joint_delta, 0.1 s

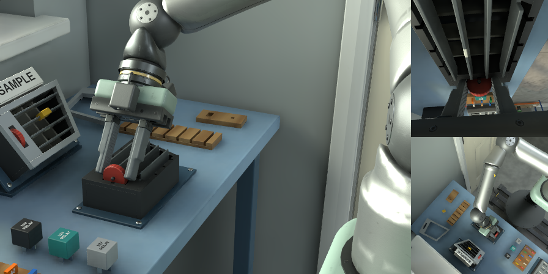R joints 79 68 70 108 147 -59 91, 463 -118 66, -2 60 -80, -100 -2 0, 34. Torso joints 504. Base. Camera 40 609 487, 34 -85 -41, -93 -38 2

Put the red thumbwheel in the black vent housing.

R500500499502499502501510 B500500500
